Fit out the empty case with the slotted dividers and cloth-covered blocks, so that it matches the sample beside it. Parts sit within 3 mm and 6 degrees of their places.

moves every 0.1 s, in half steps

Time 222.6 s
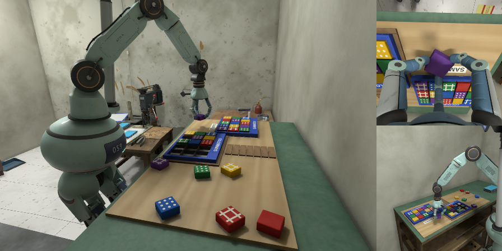C517 R512569525501600500570499571048t500470645i529515646m471515646e461444494

R498492398500482502500
R498498392500480502500
R498500392500480500500
R498500392498480500500
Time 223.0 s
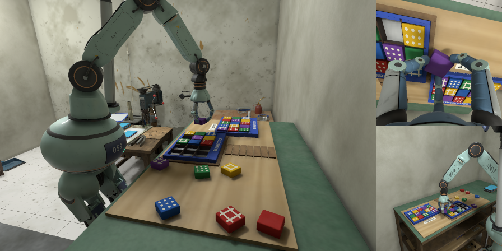C517 R512568501500600500559499581048t500470645i529515646m471515646e460440481

R498500392498482500500m520493493
R498500394500482500500
R498500394500482500500
R498498392498482500500
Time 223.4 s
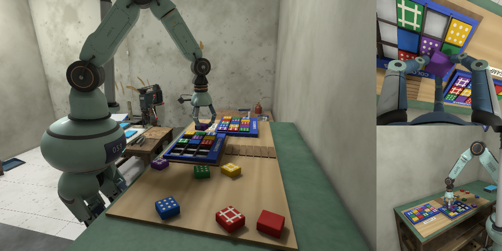C517 R512568478500600501547499588048t500470645i529515646m471515646e459437470

R498498392498482500500
R498500392498480500500
R498502394498480500500
R498510406498482500500i480493493
